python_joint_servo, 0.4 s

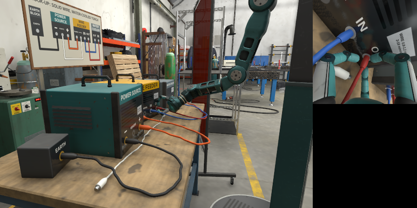R joints -7 8 67 57 -48 2, 585 149 49, 91 22 -35, 38 -80 47, 30, tips 0 -24 137, 20 11 136, -21 12 136. Torso joints 765. Base. Camera -214 1048 344, 66 -72 -22, -74 -67 -1
arm.servo_j([-0.127, 0.136, 1.167, 0.990, -0.837, 0.033])
arm.gripper.move(0.030)
arm.move_thumb(0.000, -0.024, 0.137)
arm.move_index(0.020, 0.011, 0.136)
arm.move_middle(-0.021, 0.012, 0.136)
torso.move(0.765)
base.move(0.000, 0.000, 0.000)

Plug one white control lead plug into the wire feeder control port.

arm.servo_j([-0.127, 0.071, 1.329, 0.913, -0.896, 0.143])
arm.gripper.move(0.023)
arm.move_thumb(0.000, -0.020, 0.137)
arm.move_index(0.018, 0.010, 0.136)
arm.move_middle(-0.019, 0.011, 0.136)
